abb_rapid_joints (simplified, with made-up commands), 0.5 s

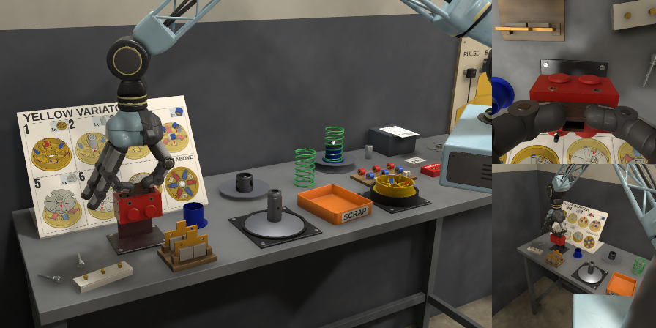R joints -18 50 12 81 -12 49 -21, 765 346 139, 0 0 -100, 57 82 0, 15, tips 0 -19 157, 30 103 173, 0 19 160, -30 103 173. Torso joints 609. Camera 69 1185 568, 44 -84 -33, -89 -46 0
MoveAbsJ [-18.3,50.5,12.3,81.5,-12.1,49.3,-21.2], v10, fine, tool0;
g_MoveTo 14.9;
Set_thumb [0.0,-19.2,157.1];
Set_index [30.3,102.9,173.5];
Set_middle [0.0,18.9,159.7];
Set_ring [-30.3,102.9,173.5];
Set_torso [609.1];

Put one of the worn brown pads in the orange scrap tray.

MoveAbsJ [-17.0,44.2,13.6,83.1,-11.4,53.7,-23.3], v200, fine, tool0;
g_MoveTo 0.6;
Set_thumb [0.0,2.7,142.4];
Set_index [30.3,107.9,170.0];
Set_middle [0.0,-16.8,133.0];
Set_ring [-30.3,108.0,170.0];
